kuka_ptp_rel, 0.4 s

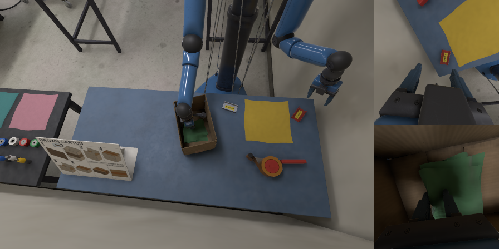R joints -5 27 46 8 -76 67, 552 -141 32, -6 13 -99, 89 45 0, 32. L joints 35 -3 127 -7 -110 -68, 356 441 259, 13 24 -96, -47 -84 -27, 70. Torso joints 827. Base. Camera 909 -6 1067, -32 -15 -94, -27 96 -6

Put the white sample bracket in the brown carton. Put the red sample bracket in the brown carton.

R: PTP_REL {A1 0.44, A2 -3.66, A3 9.42, A4 -0.28, A5 -6.05, A6 0.27}
R: GRIP(39.2)
L: PTP_REL {A1 -0.02, A2 0.03, A3 -0.05, A4 -0.01, A5 0.01, A6 0.02}
